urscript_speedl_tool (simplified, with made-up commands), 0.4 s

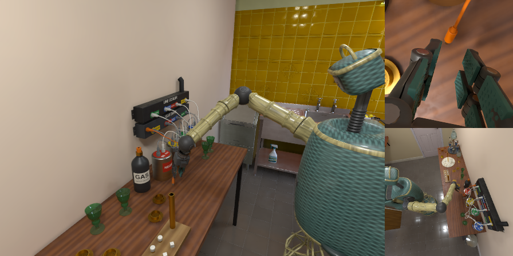R -87 690 1067, -24 94 23, 92 15 36, 30. Base. Camera 804, 0 35 94, 100 -1 0

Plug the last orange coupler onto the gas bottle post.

speedl(in_tool([-0.012, -0.006, 0.061, -0.01, -0.04, 0.12]), a=5)
rq_move(188)
set_base([0.000, 0.000, 0.000])
